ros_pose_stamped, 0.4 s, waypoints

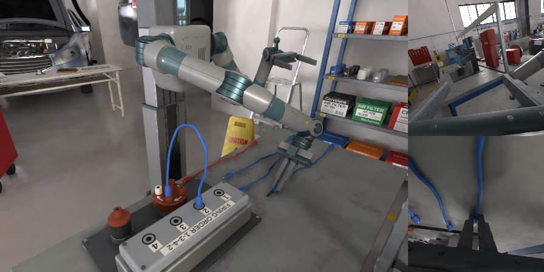R 681 -204 17, -12 -69 -72, 99 -16 0, 10. L 553 271 379, 85 -52 -7, -52 -85 -10, 128. Base. Camera 913 -937 573, -55 71 -44, 79 62 1
right_pose: {position: {x: 0.6810, y: -0.2037, z: 0.0173}, orientation: {x: 0.706, y: 0.599, z: -0.289, w: 0.243}}
right_gripper: {position: 0.0102}
left_pose: {position: {x: 0.5527, y: 0.2710, z: 0.3787}, orientation: {x: 0.694, y: -0.232, z: 0.665, w: 0.149}}
left_gripper: {position: 0.1280}
base: {forward: 0.0000, left: 0.0000, turn_left: 0.000}

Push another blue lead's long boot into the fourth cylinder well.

right_pose: {position: {x: 0.6905, y: -0.2256, z: 0.0583}, orientation: {x: 0.745, y: 0.572, z: -0.248, w: 0.236}}
right_gripper: {position: 0.0000}
left_pose: {position: {x: 0.5525, y: 0.2711, z: 0.3788}, orientation: {x: 0.694, y: -0.233, z: 0.665, w: 0.149}}
base: {forward: 0.0001, left: 0.0000, turn_left: 0.000}
